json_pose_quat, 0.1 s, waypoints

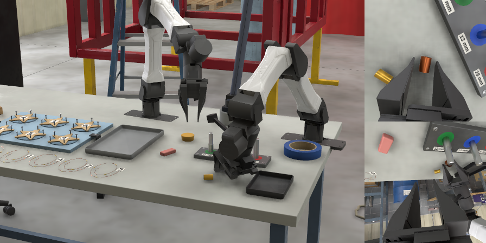R 338 2 113, 59 30 -75, -47 88 -1, 29. L 429 138 14, -24 -36 -90, -83 56 0, 38. Camera 1900 754 667, -85 -43 -31, -45 89 0
{"right": {"position": [0.338, 0.002, 0.113], "rotation": [0.342, -0.227, 0.908, 0.080], "gripper": 0.029}, "left": {"position": [0.429, 0.138, 0.014], "rotation": [0.196, 0.458, -0.861, 0.106], "gripper": 0.038}}

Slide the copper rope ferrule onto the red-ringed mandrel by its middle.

{"right": {"position": [0.341, -0.004, 0.109]}}
